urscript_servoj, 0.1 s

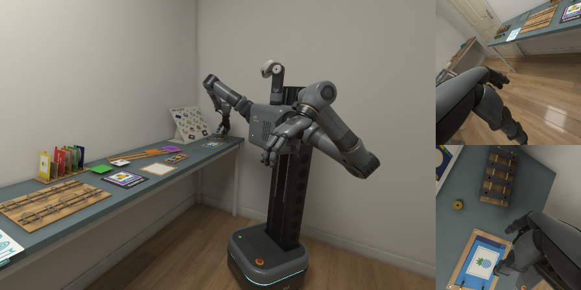R joints 121 54 110 113 -116 -60 25, 105 -574 880, 59 25 -77, -70 -31 -64, 46, tips 17 6 126, 28 91 127, 6 45 100, -13 40 67. L joints -17 66 56 130 83 -98 17, 386 468 1046, 0 0 -100, -100 0 0, 96, tips 17 13 122, 29 -106 123, 6 -107 125, -18 -107 121. Torso joints 540. Base. Camera 830 963 1257, -40 -88 -27, -91 41 3
servoj([2.1098, 0.9485, 1.9213, 1.9651, -2.0247, -1.0492, 0.4402]) # right
rq_move(133) # right
set_thumb([0.017, 0.006, 0.126]) # right
set_index([0.028, 0.091, 0.127]) # right
set_middle([0.006, 0.045, 0.100]) # right
set_ring([-0.013, 0.040, 0.067]) # right
servoj([-0.2955, 1.1564, 0.9812, 2.2756, 1.4498, -1.7164, 0.2975]) # left
rq_move(0) # left
set_thumb([0.017, 0.013, 0.122]) # left
set_index([0.029, -0.106, 0.123]) # left
set_middle([0.006, -0.107, 0.125]) # left
set_ring([-0.018, -0.107, 0.121]) # left
set_torso([0.540])
set_base([0.000, 0.000, 0.0000])

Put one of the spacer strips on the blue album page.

rq_move(68) # right
set_thumb([0.017, -0.013, 0.122]) # right
set_index([0.029, 0.105, 0.124]) # right
set_middle([0.006, 0.043, 0.078]) # right
set_ring([-0.013, 0.041, 0.066]) # right
set_base([0.000, 0.000, -0.0002])
